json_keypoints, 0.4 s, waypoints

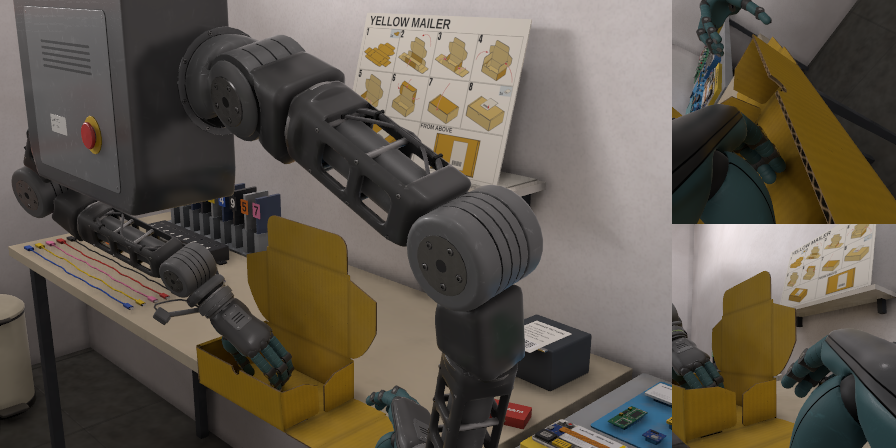R 185 -266 815, 1 84 -54, 68 39 62, 84, tips 15 -3 125, 21 96 126, 4 96 126, -13 97 122. L 216 38 777, 38 1 -92, -8 100 -2, 58, tips 13 -12 124, 17 -87 125, 4 -83 125, -12 -84 121. Base. Camera -525 -1048 1440, 62 73 -29, 76 -65 -1
{"right": {"points": [184.2, -367.2, 878.9, 150.1, -286.0, 782.3, 220.9, -245.9, 846.9], "thumb": [15.1, -3.1, 124.5], "index": [20.8, 95.8, 125.7], "middle": [4.0, 95.9, 125.7], "ring": [-12.6, 97.1, 121.8]}, "left": {"points": [170.3, 36.1, 887.8, 213.0, 76.7, 776.2, 219.5, -1.2, 777.7], "thumb": [12.6, -12.0, 123.8], "index": [17.4, -87.5, 124.9], "middle": [4.1, -82.9, 125.3], "ring": [-12.3, -84.2, 121.4]}, "base": [0.0, 0.0, 0.000]}

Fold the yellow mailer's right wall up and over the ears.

{"right": {"points": [182.7, -370.9, 865.0, 149.4, -289.4, 768.4, 220.5, -249.9, 833.0], "thumb": [15.1, -3.0, 124.5], "index": [20.8, 95.9, 125.7], "middle": [4.0, 96.1, 125.7], "ring": [-12.8, 97.3, 121.9]}, "left": {"points": [166.9, 37.5, 879.4, 208.3, 80.3, 768.3, 214.6, 3.7, 767.8], "thumb": [15.0, -12.1, 124.0], "index": [21.1, -84.0, 125.2], "middle": [4.2, -82.5, 125.3], "ring": [-12.4, -84.5, 121.4]}, "base": [0.0, 0.3, 0.000]}
